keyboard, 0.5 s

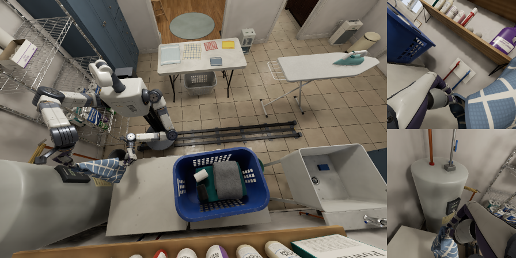R -624 630 89, 3 90 -44, -100 6 7, 0, tips 14 36 125, 17 52 126, 6 45 63, -10 43 56, -22 42 51. L -537 940 123, -48 10 -87, -86 14 49, 0, tips 15 -41 126, 16 -55 127, 6 -45 63, -10 -43 56, -22 -42 51. Base. Camera 2010, -3 92 40, 100 4 0

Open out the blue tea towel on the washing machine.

R> d1 f4 s12 k1 q18 j9 L> d48 r25 s11 i5 e3 l11
